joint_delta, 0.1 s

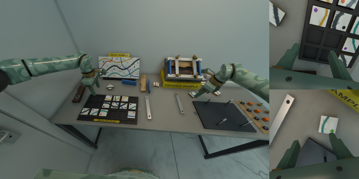R joints 78 52 -77 65 -116 87 119, 579 -397 77, 14 18 -97, 72 -69 -2, 64. L joints 98 46 -105 84 -114 92 -80, 534 296 103, -1 -1 -100, -100 0 1, 64. Torso joints 359. Base. Head 5 46. Camera 139 6 536, 69 6 -72, 8 -100 0

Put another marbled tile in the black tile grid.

R489446520410470457650500 B500500500 E500500
